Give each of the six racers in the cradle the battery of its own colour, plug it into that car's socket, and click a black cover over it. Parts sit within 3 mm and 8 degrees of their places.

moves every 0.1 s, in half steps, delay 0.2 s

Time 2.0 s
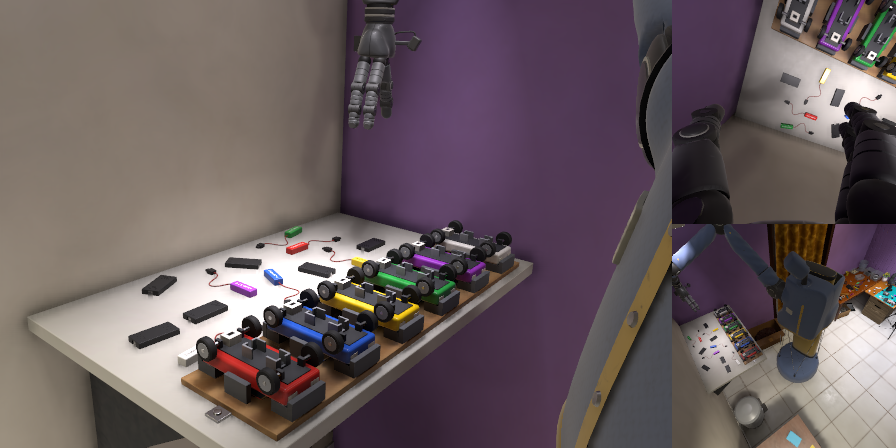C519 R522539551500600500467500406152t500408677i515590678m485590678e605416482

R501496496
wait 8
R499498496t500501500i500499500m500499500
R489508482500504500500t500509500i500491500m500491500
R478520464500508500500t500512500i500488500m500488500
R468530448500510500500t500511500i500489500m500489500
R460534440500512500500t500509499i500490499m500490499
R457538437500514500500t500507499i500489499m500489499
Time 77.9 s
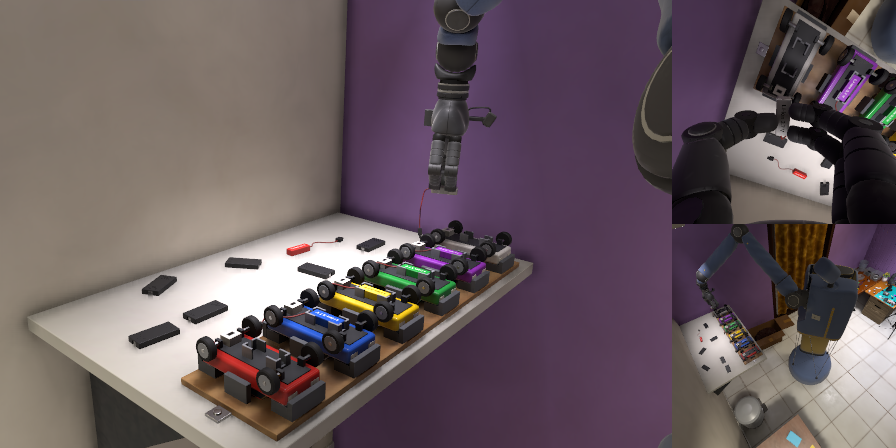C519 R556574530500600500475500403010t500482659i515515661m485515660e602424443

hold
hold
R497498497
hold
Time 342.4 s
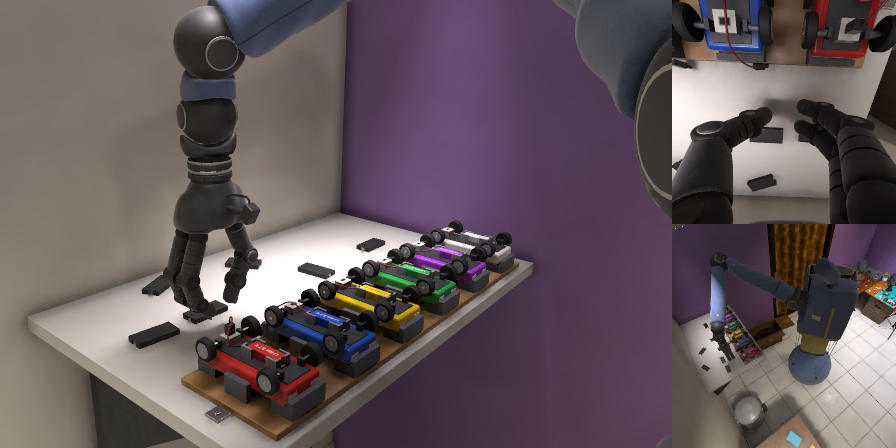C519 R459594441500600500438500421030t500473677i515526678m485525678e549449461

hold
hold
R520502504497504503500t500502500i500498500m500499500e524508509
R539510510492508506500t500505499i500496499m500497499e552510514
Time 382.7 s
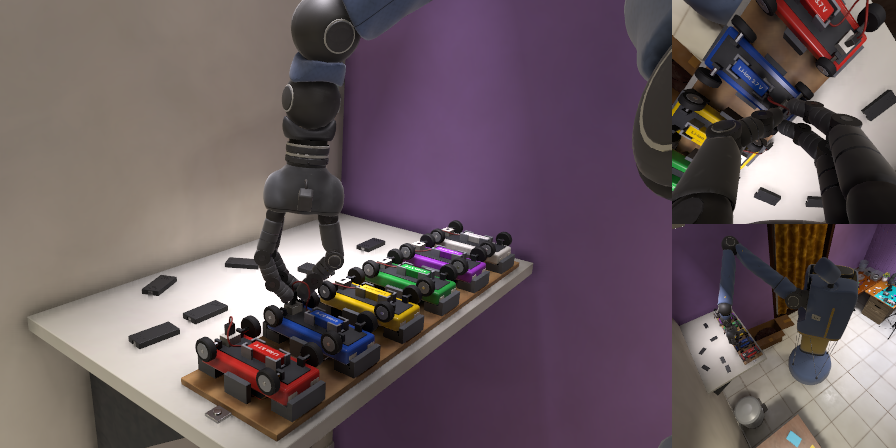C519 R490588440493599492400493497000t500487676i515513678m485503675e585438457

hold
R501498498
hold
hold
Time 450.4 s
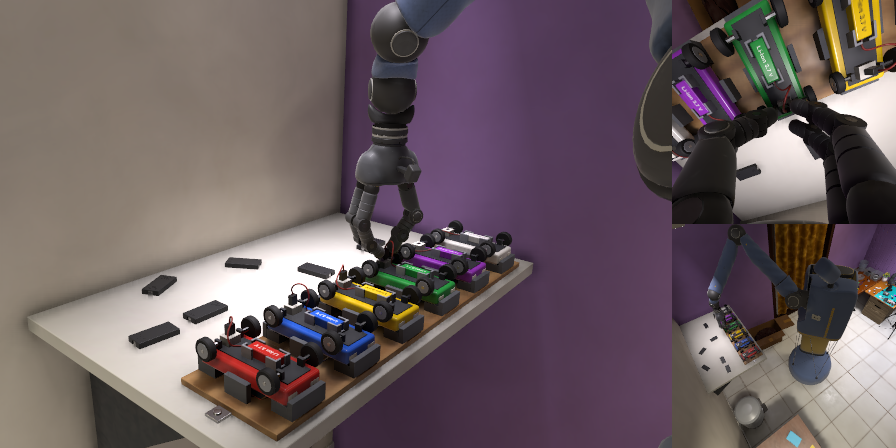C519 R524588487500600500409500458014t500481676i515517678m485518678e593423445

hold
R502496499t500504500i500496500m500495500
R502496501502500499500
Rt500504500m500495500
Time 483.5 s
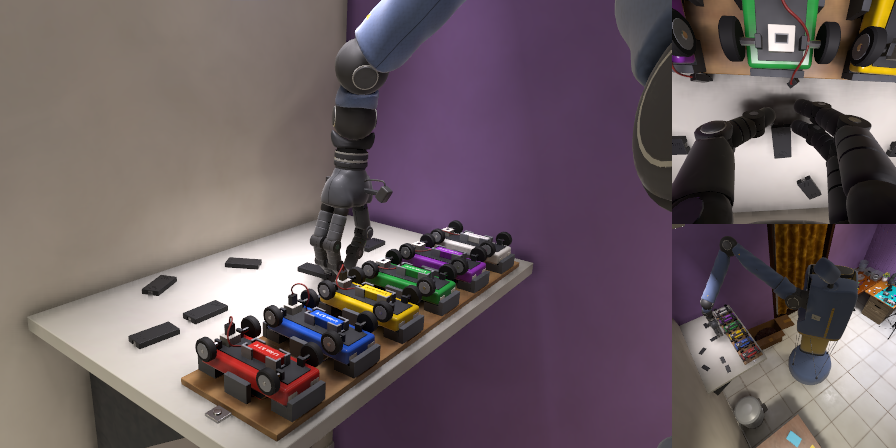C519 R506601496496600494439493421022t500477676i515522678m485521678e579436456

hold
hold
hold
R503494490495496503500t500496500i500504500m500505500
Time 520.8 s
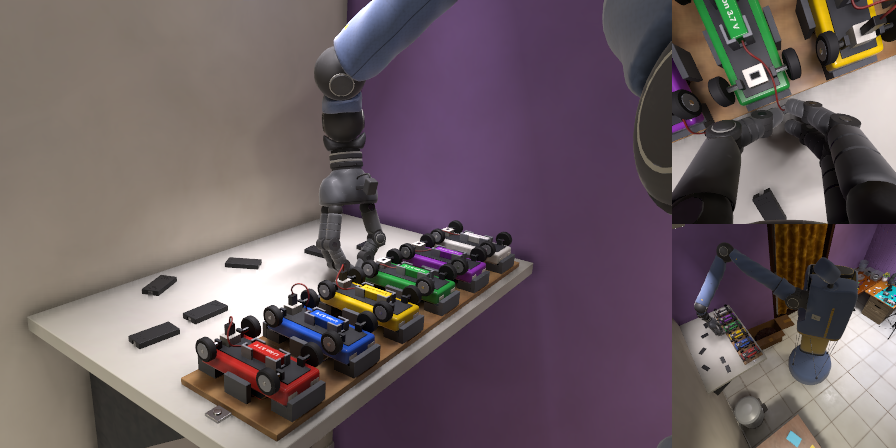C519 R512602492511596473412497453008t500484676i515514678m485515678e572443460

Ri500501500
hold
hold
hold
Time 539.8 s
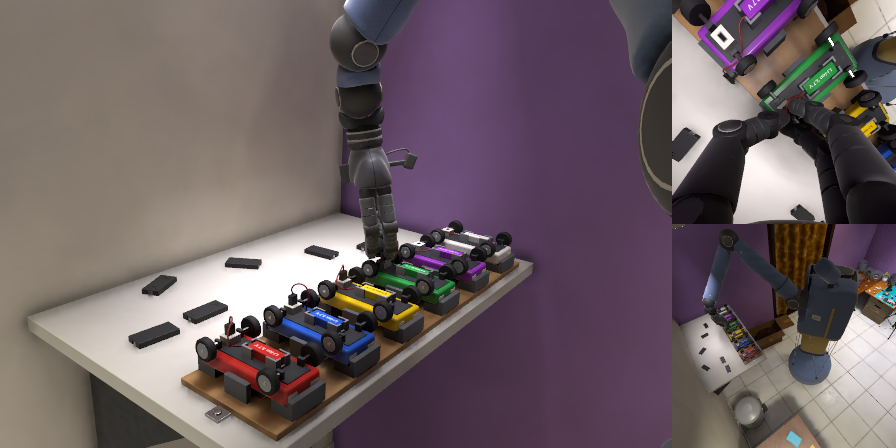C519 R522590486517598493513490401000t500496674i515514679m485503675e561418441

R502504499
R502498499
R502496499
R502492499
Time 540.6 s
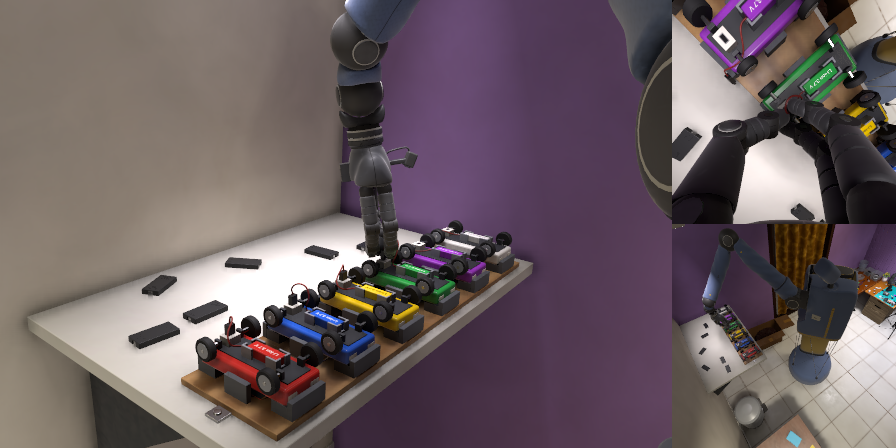C519 R522589487517598493513490401000t500496674i515514679m485503675e562417440

Rt500518485m500514502
Rm500514502
Ri500471485m500515502
Rt500517488i500470485m500514502
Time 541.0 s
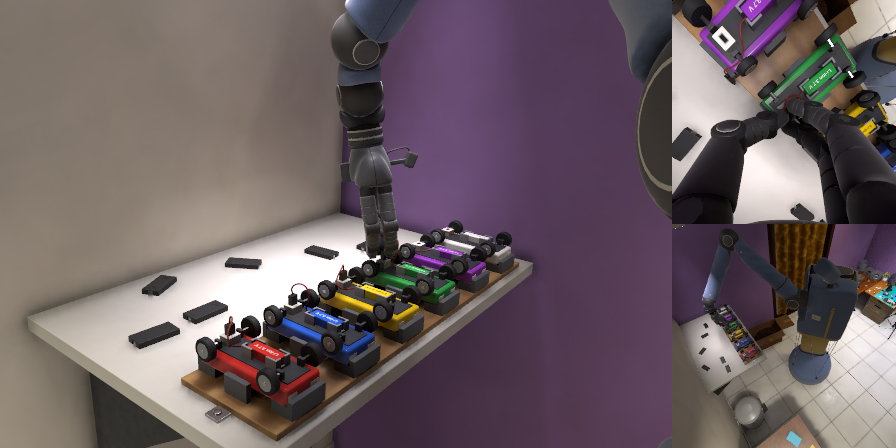C519 R522589486517598493513490401000t500496672i515513679m485513677e562417440

R500498500t500516488m500510501
Rm500512501
hold
Rt500516488m500505500
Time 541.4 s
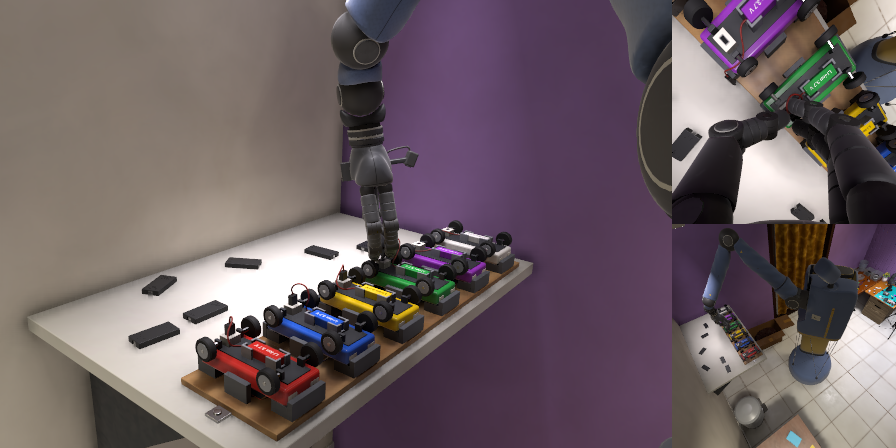C519 R522589487517598493513490401000t500496670i515513679m485524678e562417440

Rt500516488m500504501
Rt500516487m500502501
hold
R501496498t500516487m500501502
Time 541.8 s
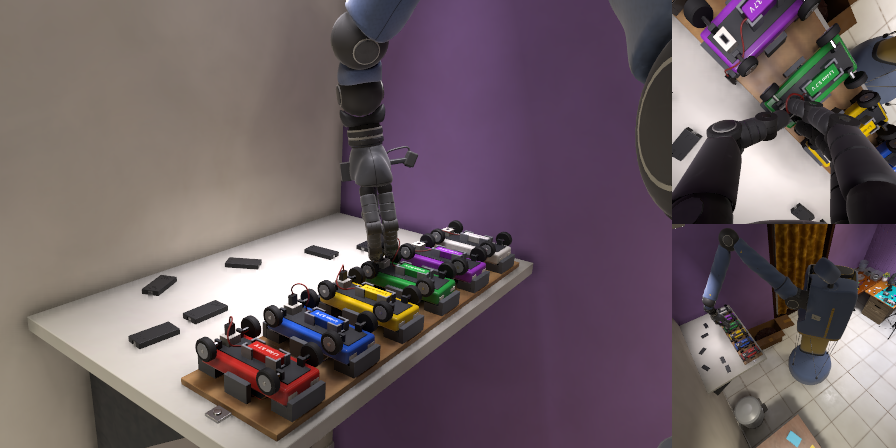C519 R522589487517598493513490401001t500496669i515512679m485527678e562417440

R501488498t500514489m500500502
R501480498499504502500
R498482499497514503500t500514489m500499498
R494490505496524505500t500514488m500499498
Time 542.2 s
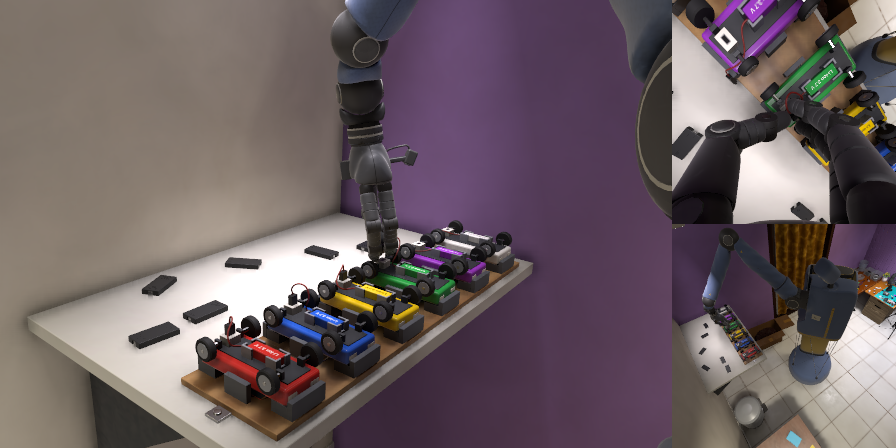C519 R522587487516598492512490401000t500497666i515512679m485528680e563416439

R491496508496530505500
R490498505496532505500t500511490i500472486
R490500505497536503500t500511490e525528527
R492502506497540503500t500511489i500473486e525530527
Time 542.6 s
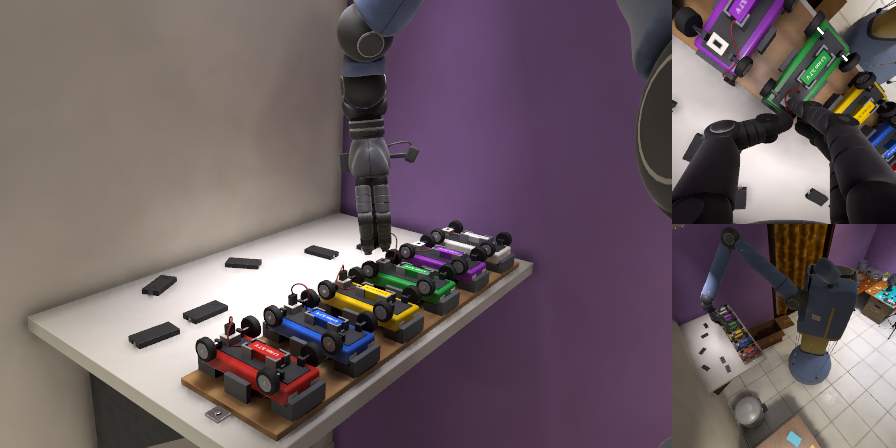C519 R520587488510599487493487401000t500500663i515511678m485526678e570419443

R492506506499542502500
R491506508499544502500
R489506507500544500500
R490508505498544499500
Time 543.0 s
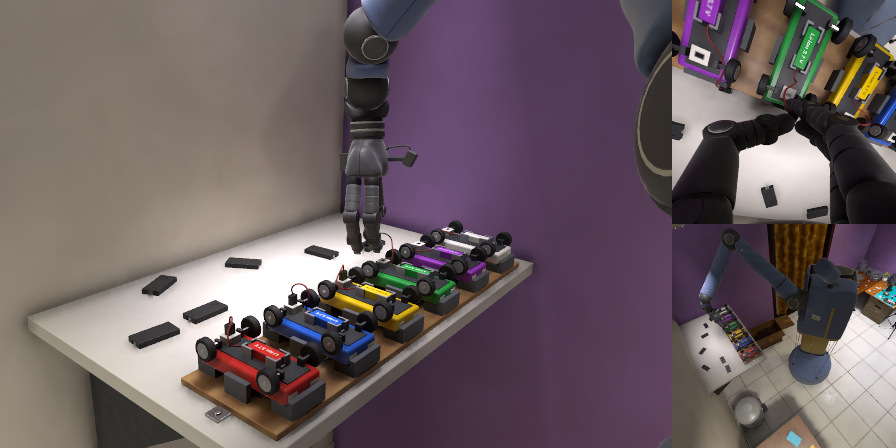C519 R517588490503598483459485410000t500502659i515509678m485526678e577424447

R490508505498544499500
R492508506496544499500
R493514504495540496500
R494524505494538494500
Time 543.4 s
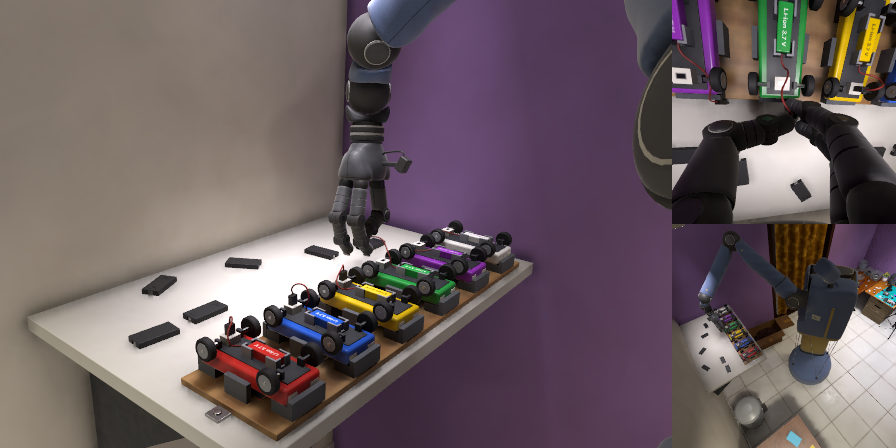C519 R514591491499598480432484428000t500502659i515509678m485526678e584431451

R495532503493534489500
R496534501493530488500
R498536499495524488500
R500534500497518491500
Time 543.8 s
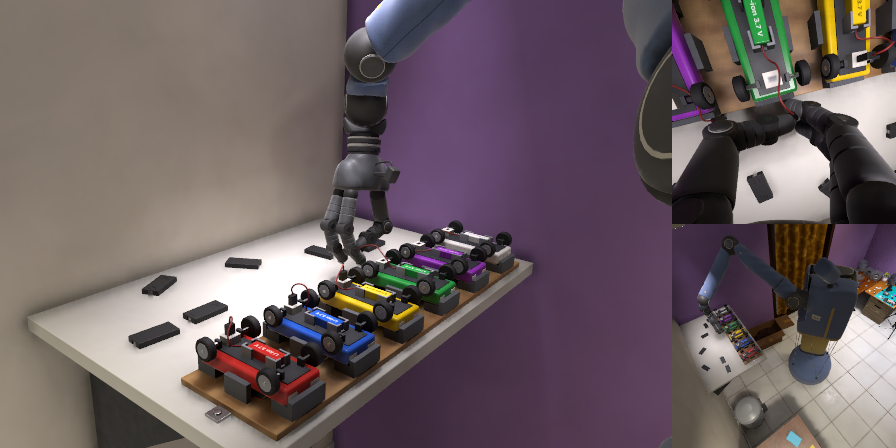C519 R513597492500597475417486446000t500502659i515509678m485526678e583439457

R502528499497512495500
R503522497499508498500
R505512497
hold
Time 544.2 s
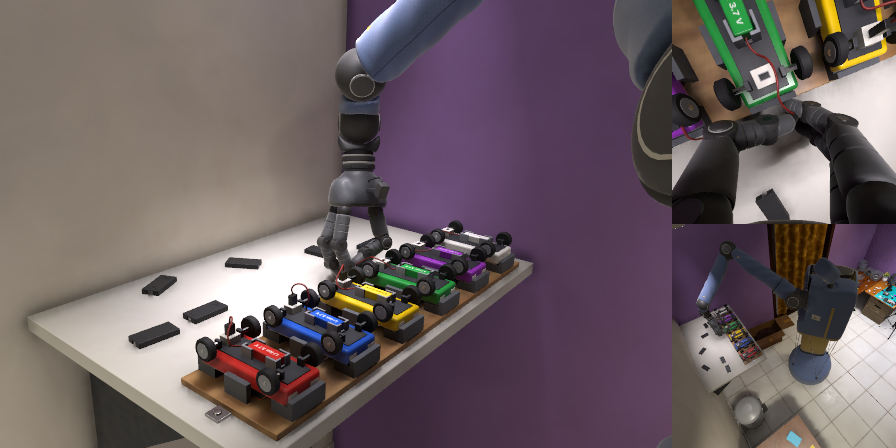C519 R513604492502596473411489455000t500502659i515509678m485526678e581445461

R501496498500500500500
R501496498
hold
R503498497500498500500t500508494i500478489
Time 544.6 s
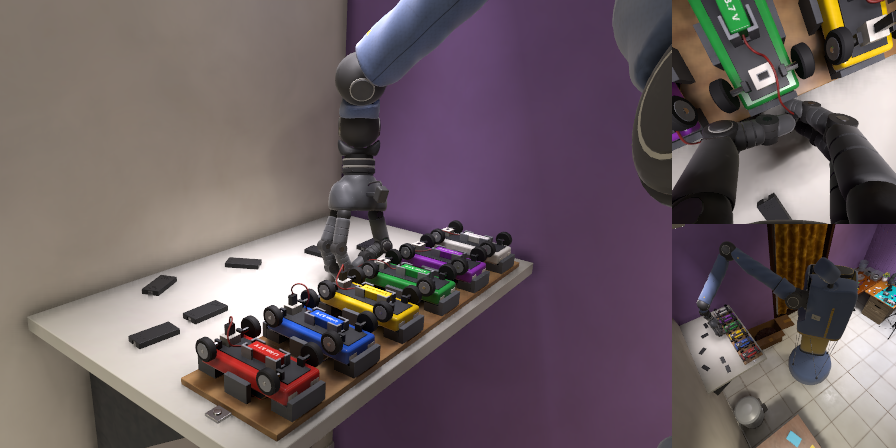C519 R513604492502596472411489455000t500502659i515509678m485526678e581446461

R498494493500490500500t500503498i500490496
R493490489501480502500t500499500i500500501
R490488486503474505500i500501500e472490496
R488488486503472505500i500499499m500497500
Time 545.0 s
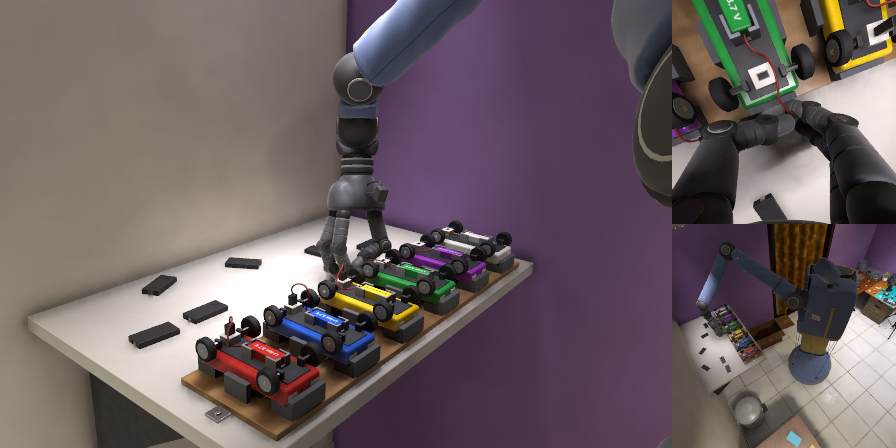C519 R512604491504596473416489447000t500500659i515511679m485526678e579445461

R493490489501480504500m500495500
R499494496499492502500t500495505i500501499m500496500
Rt500492507i500502499
R501498498t500492508i500502499
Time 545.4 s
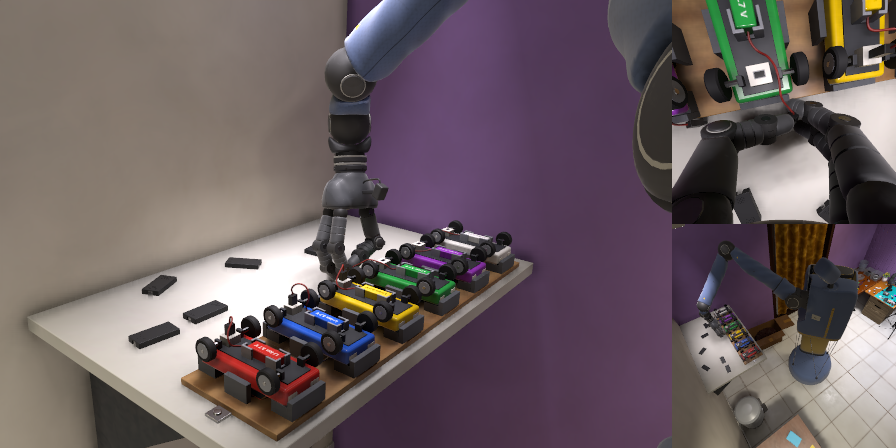C519 R511603490505597474423487438000t500500659i515513679m485523678e576442459

Rt500494505i500501499
Rt500498502
Rt500499501i500503500
Rt500494505i500508500
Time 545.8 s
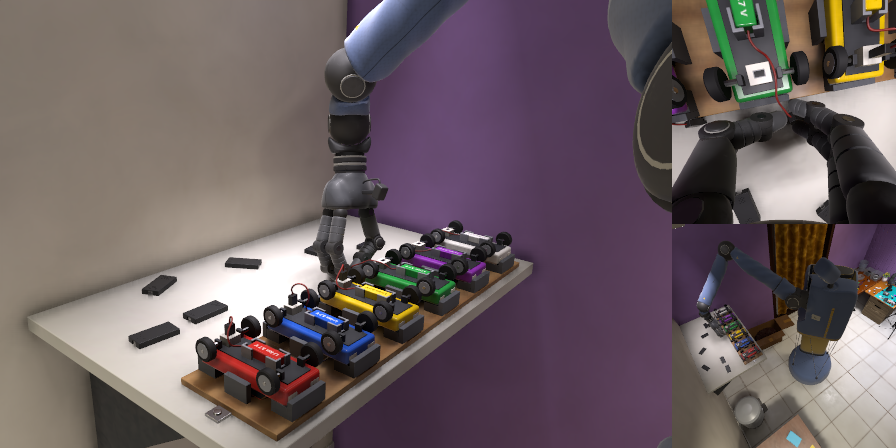C519 R510603490505596474423487438004t500492667i515515678m485522678e576442460

Rt500490507
Rt500488507
Rt500491505
Rt500494503
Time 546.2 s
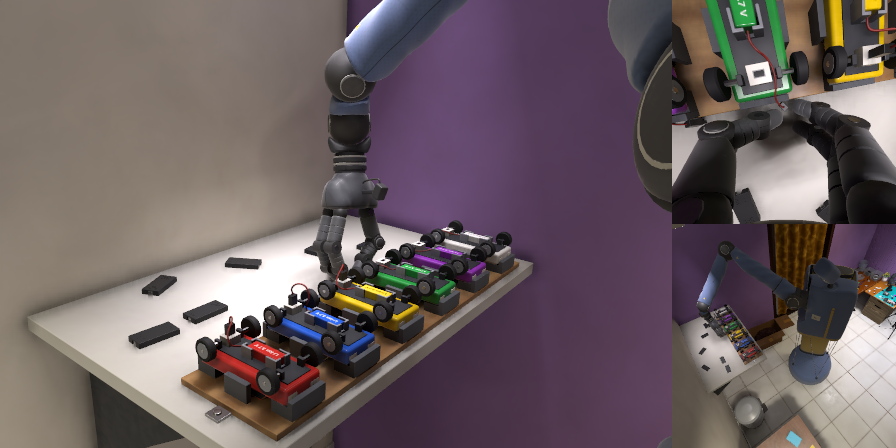C519 R510603490505596474423487438018t500481674i515522678m485522678e576442460

hold
Rt500498501
R502496494508496509500
R500496487516490522500
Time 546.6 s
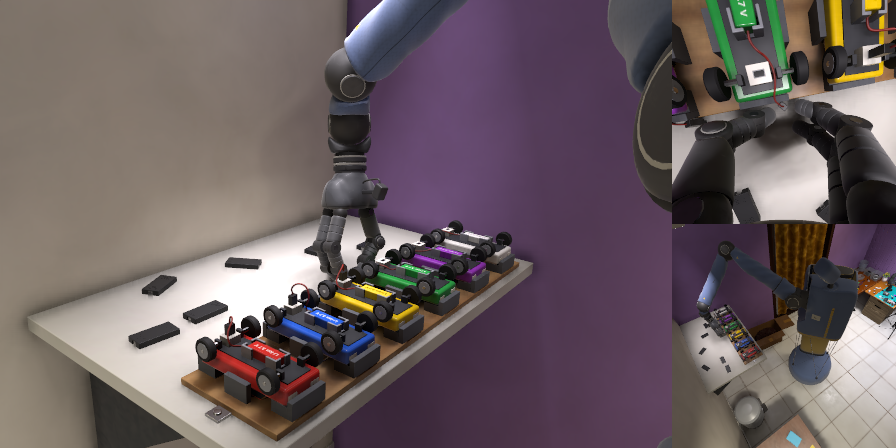C519 R510603490504597475423487437023t500477676i515523678m485522678e576442460

R505492483525486528500t500499500
R510492482527486529500
R508494486519490520500
R504498495507496511500
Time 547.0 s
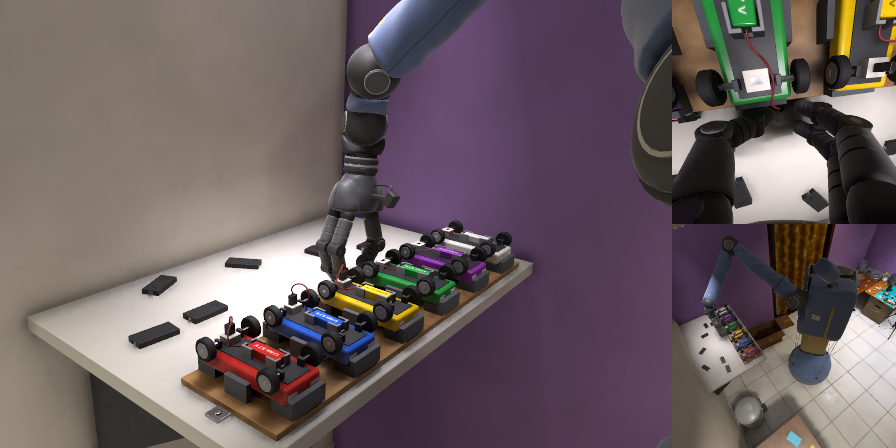C519 R511602487488599491432485428024t500476677i515523678m485522678e589437455

hold
hold
hold
hold
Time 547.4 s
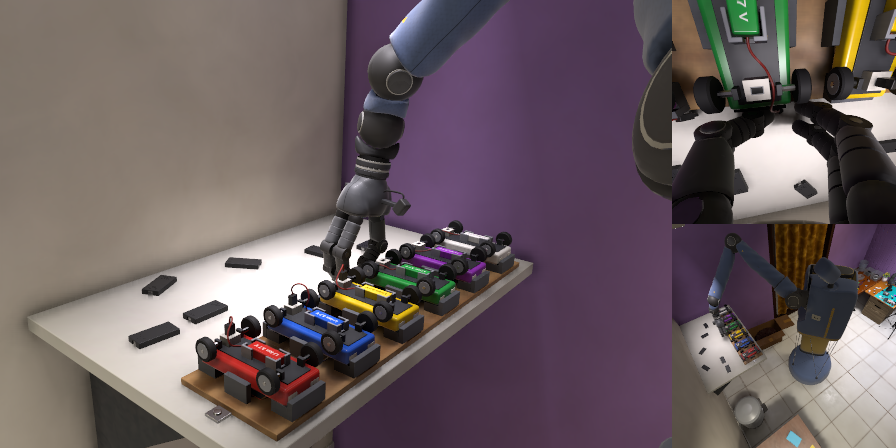C519 R510603487485599492433484427024t500476677i515523678m485522678e592436454

R503494497
hold
R503496497
hold
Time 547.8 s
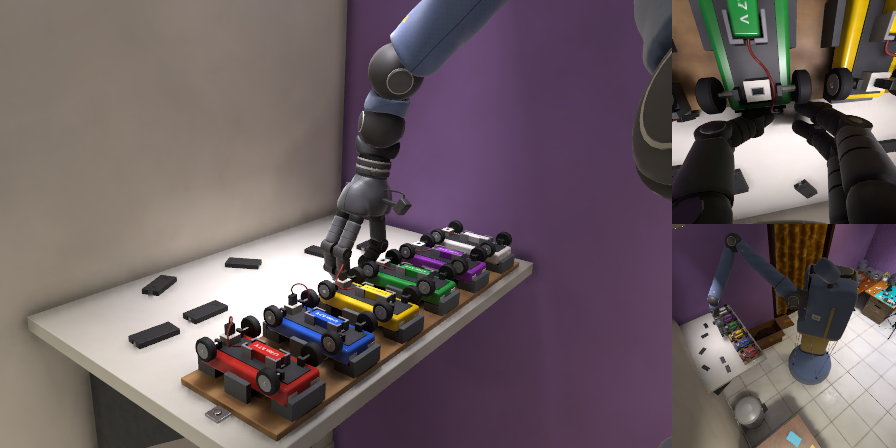C519 R511602487485599492433484427024t500476677i515523678m485522678e592436454

hold
R498500499498500493500t500501500i500499500m500499500
R496502501496500486500t500505500i500496500m500496500
R496502501497500489500
Rt500505500i500496500m500496500
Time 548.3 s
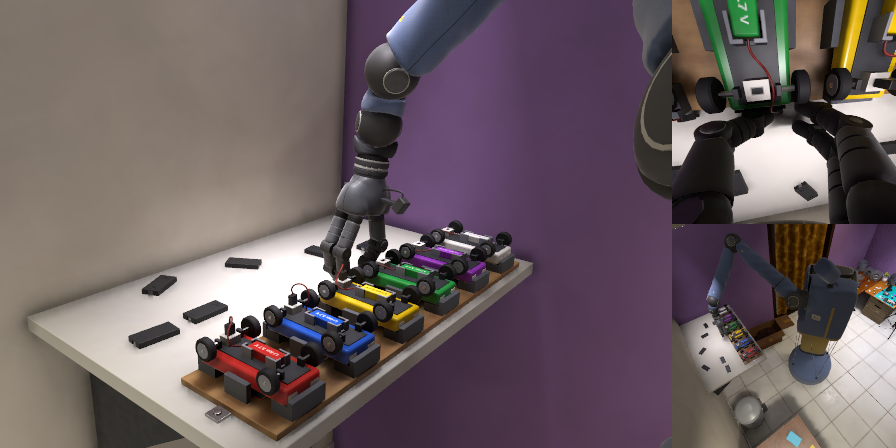C519 R510603487490599490433486427022t500477676i515522678m485521678e588437455

Rt500505500i500496500m500496500
R505496497t500505500i500496500m500496500
Rt500505500i500496500m500496500
Rt500505500i500496500m500496500
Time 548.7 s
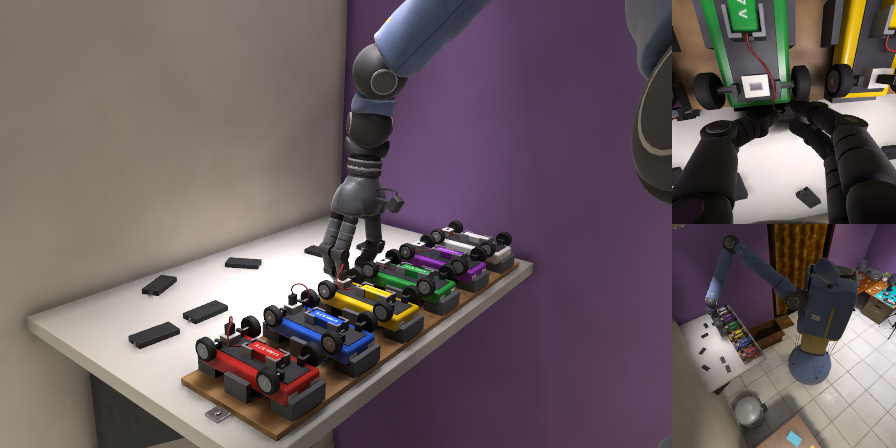C519 R511603487492599490432487427009t500484677i515516678m485516678e587437455

Rt500505500i500496500m500496500
Rt500505500i500496500m500496500
Rt500500499i500501500m500496500
Rt500499500i500501500m500496500
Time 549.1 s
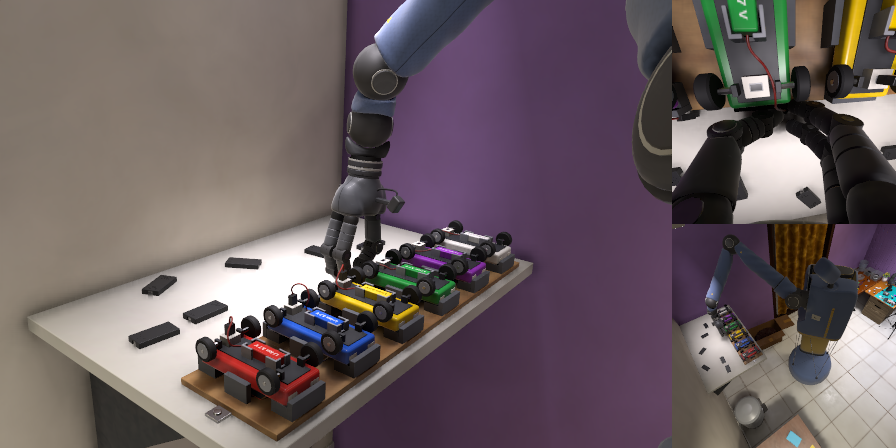C519 R510603487492599490432487427001t500489677i515514678m485512678e587437455

Rm500496500
Rt500504499i500497499m500500499
Rt500507498i500494499m500499499
Rt500508497i500494498m500498498
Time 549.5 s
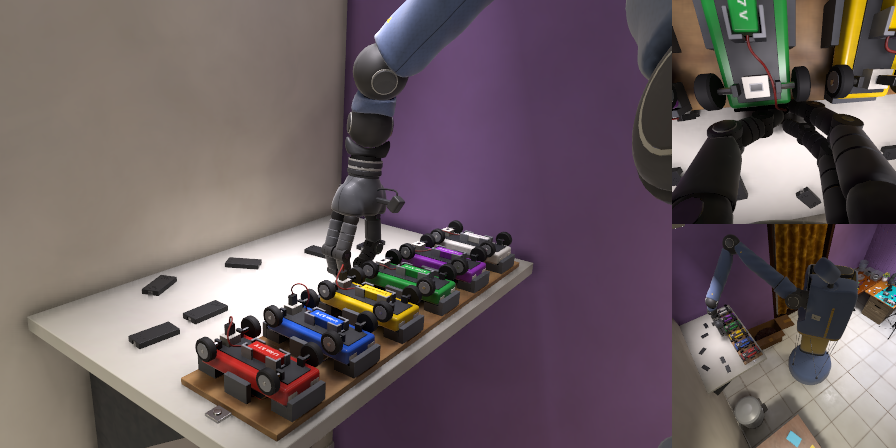C519 R511603487492599490432487427000t500489676i515514678m485508678e587437455

Ri500494498
Rt500504499i500496499m500499500
Rt500503499
hold
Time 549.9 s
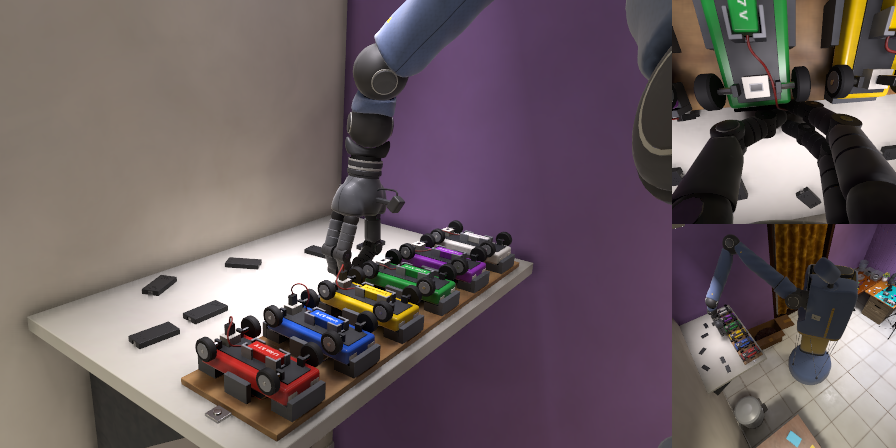C519 R511603487492599490432487427000t500492675i515513678m485507676e587437455

R501494498i500495498
R501488498
R499478502500496494500
R498466508499492483500
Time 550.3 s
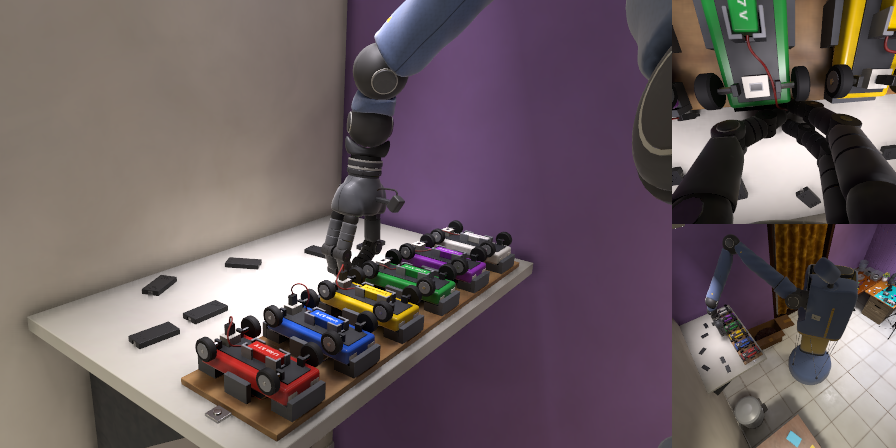C519 R511602487492599490433488427000t500492676i515513678m485508677e587436455

R496468507500492481500
R497482503
R501494498499500496500
R502496499
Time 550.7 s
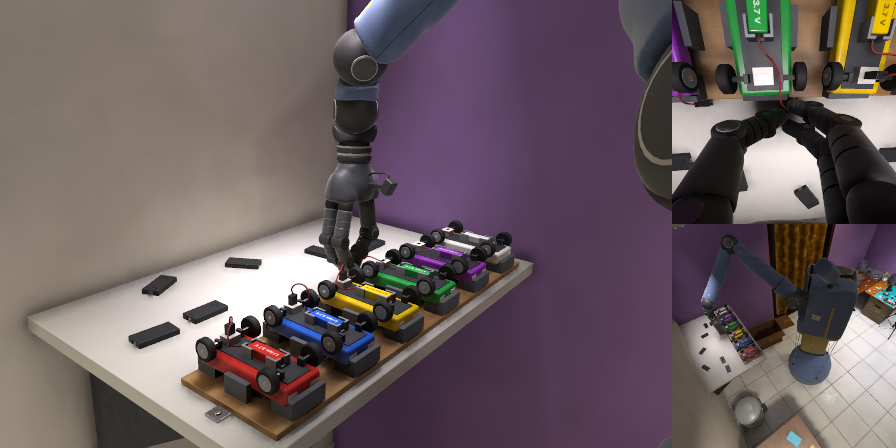C519 R510597488502599490435494425000t500492676i515513678m485508677e579433454

R502496499500500500500
R503500503494508500500
R505508510482524497500
R507518517475536494500
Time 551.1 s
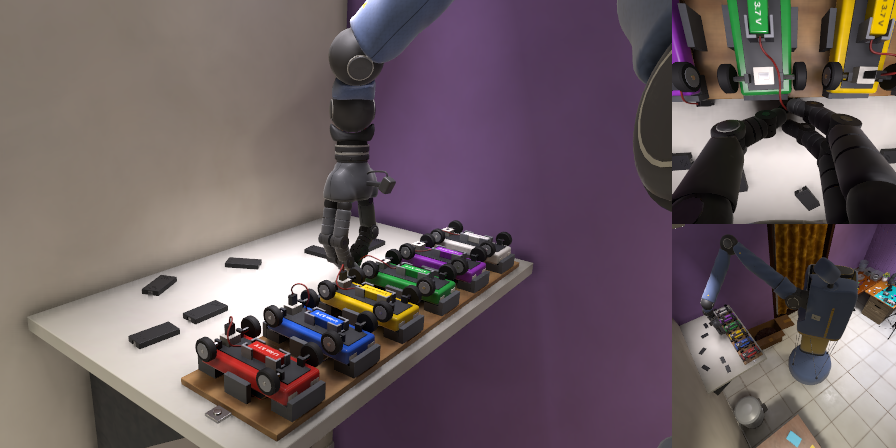C519 R510598489503599486431492428000t500492676i515513678m485508677e579434454

R507522517471540493500
R510520514473534492500
R510514509480526492500
R508508502489516495500
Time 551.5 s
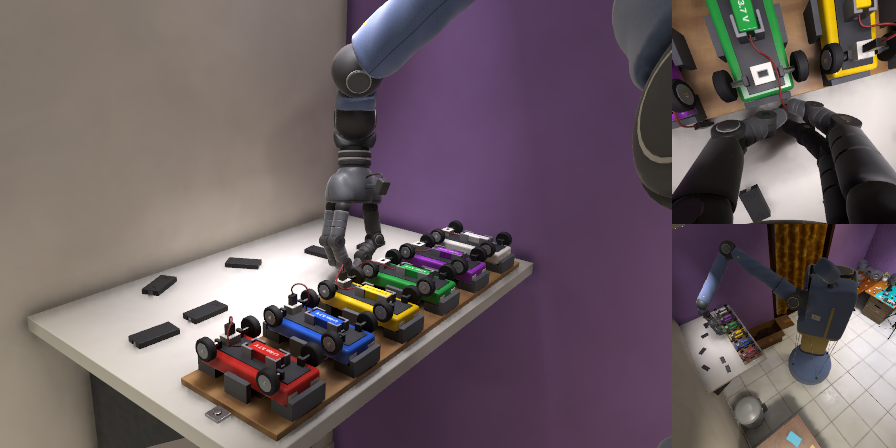C519 R512602492502594465414484451000t500492676i515513678m485508677e579446461

hold
R502496499500502500500
R501496498500500500500
hold
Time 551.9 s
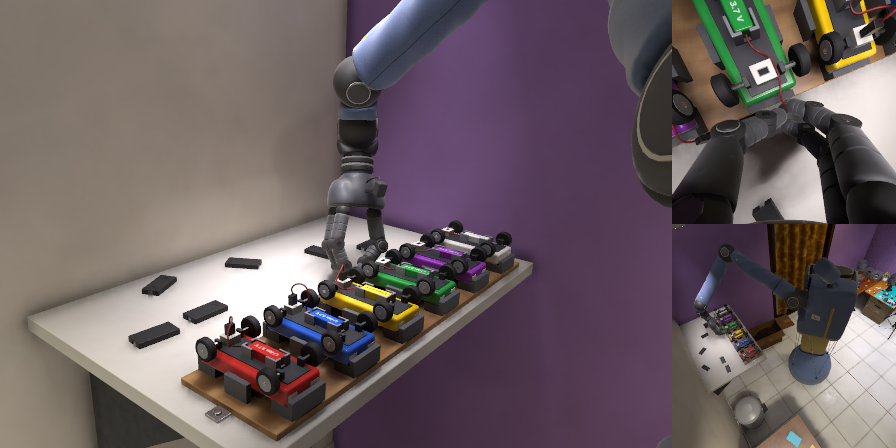C519 R512603492501593462412484456000t500492676i515513678m485508677e579449463

hold
hold
Rt500502499
Rt500497500i500499499m500503500
Rt500492501i500502500m500508501
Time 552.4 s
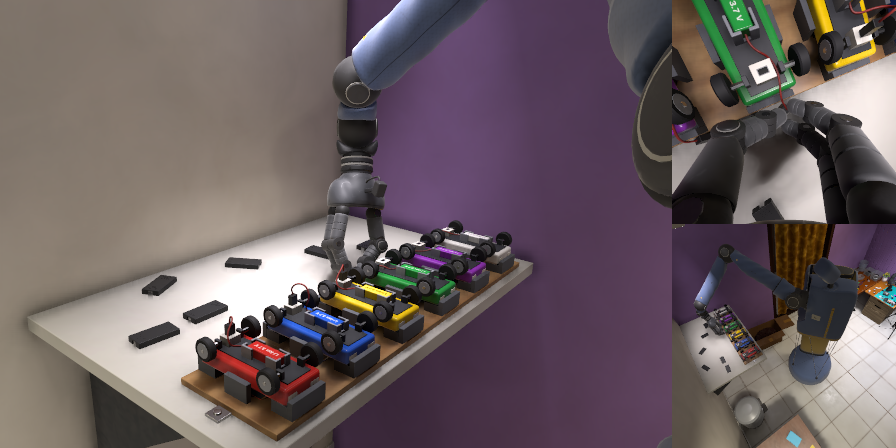C519 R512603492502593462412484456000t500492676i515513678m485508677e579449463

Rt500490501i500504500m500509501
Rt500491501
Rt500495500
Rt500499500
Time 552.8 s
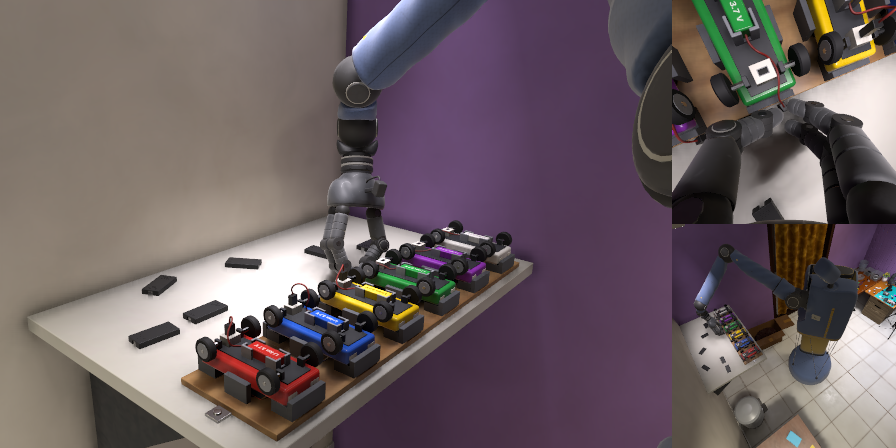C519 R512603492502593462412484456008t500484677i515515678m485515678e579449463

hold
hold
hold
hold
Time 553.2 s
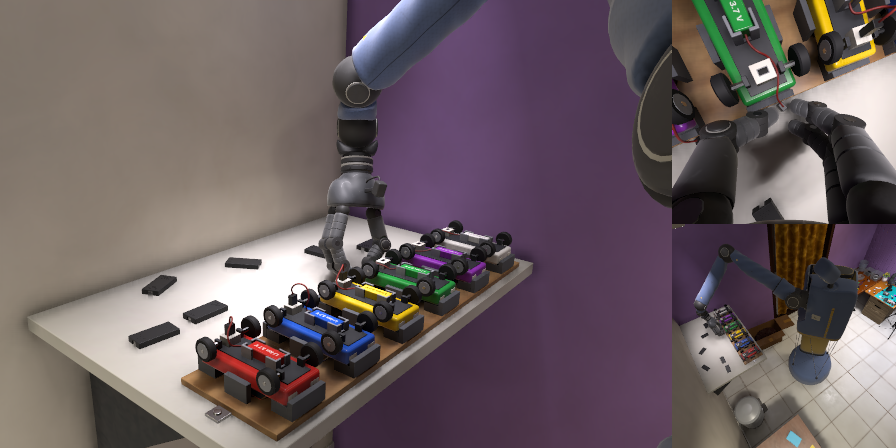C519 R512603492502593462412484456013t500482677i515517678m485517678e579449463

hold
R501496496506498502500
R502494494517492505500
R501492490527486506500
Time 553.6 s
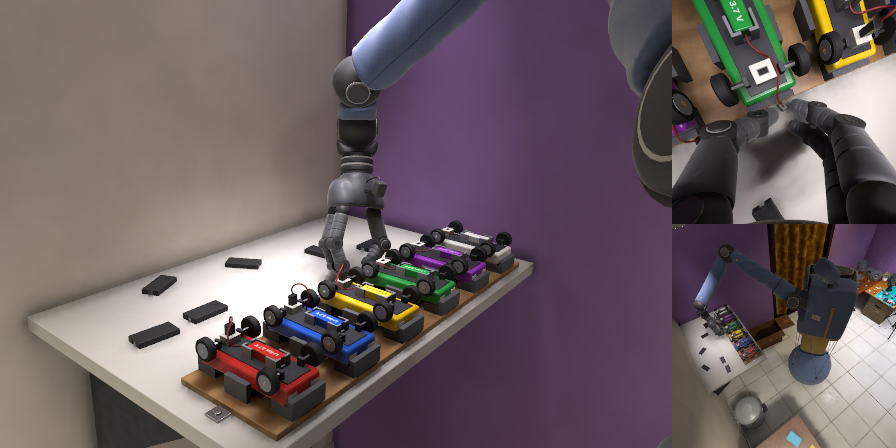C519 R512604492502593463412484455012t500482677i515517678m485517678e580449463

R502490488530484505500
R501492490524488505500e500476485
R501496496513494504500
hold
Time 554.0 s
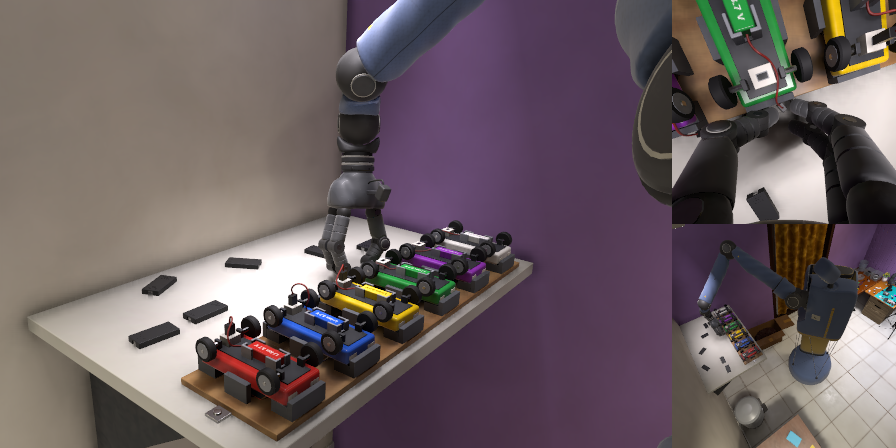C519 R512603491501598480417490445012t500482677i515517678m485517678e582441459

hold
hold
hold
R505500497501510496500t500504500i500496500m500497500
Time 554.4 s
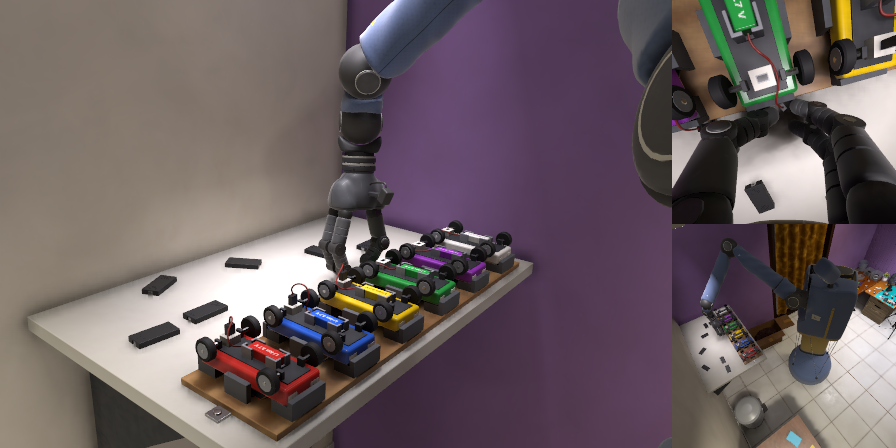C519 R512603491500599484418491443012t500482677i515517678m485517678e583440458

R507502498502520494500t500505500i500494500m500495500
R505502497501516496500t500505500
Rt500505500i500494500m500495500
Rt500505500i500499500m500495500
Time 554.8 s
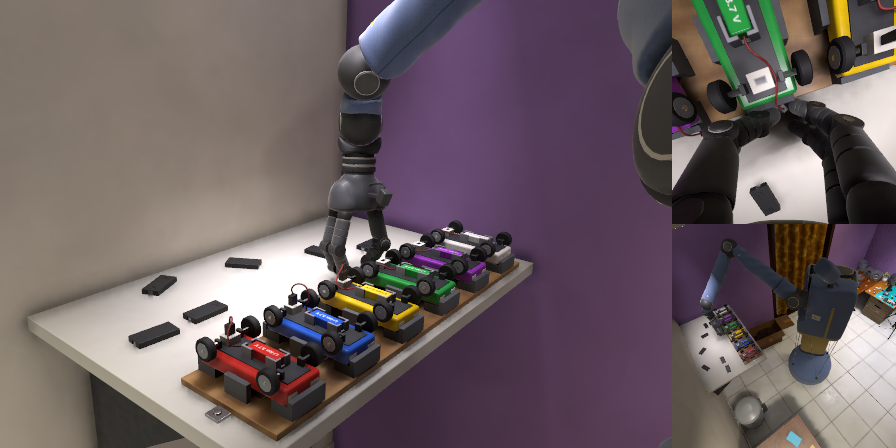C519 R513603491501599484413493451004t500486677i515513678m485513678e583441459

Rt500499500m500495500
Rt500502499i500496498m500499499
Rt500504498i500493497m500499499
Rt500507497i500491497m500497498
